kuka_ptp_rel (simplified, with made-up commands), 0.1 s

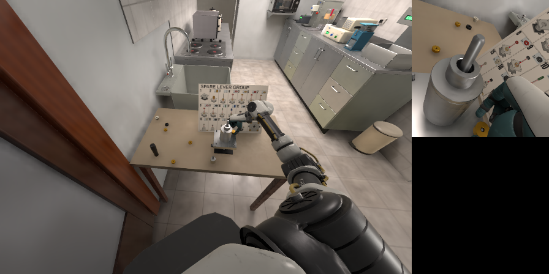R joints 20 49 83 73 -72 -26, 499 -456 95, -4 17 -98, 92 38 3, 15, tips 9 25 125, 15 65 126, 7 43 74, -10 40 66, -22 39 60. Torso joints 333. Base. Head -29 46. Camera 85 -47 672, 58 -33 -75, -48 -88 2

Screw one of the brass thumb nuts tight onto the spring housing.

PTP_REL {A1 -0.20, A2 0.61, A3 -0.51, A4 0.86, A5 0.25, A6 -0.61}
GRIP(9.5)
